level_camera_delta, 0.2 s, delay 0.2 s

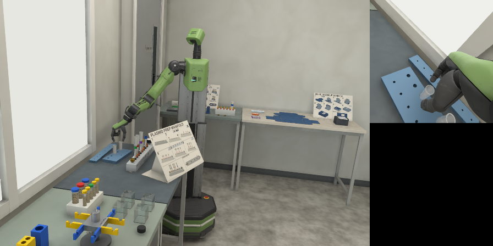R -401 679 2070, 3 99 -10, -97 1 -24, 27, tips 15 18 125, 15 76 125, 7 44 74, -10 40 66. Base. Camera 803, 1 25 97, 100 -6 0

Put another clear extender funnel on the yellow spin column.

R476517507498506500500i500500500m500500499r500500500 B500500500
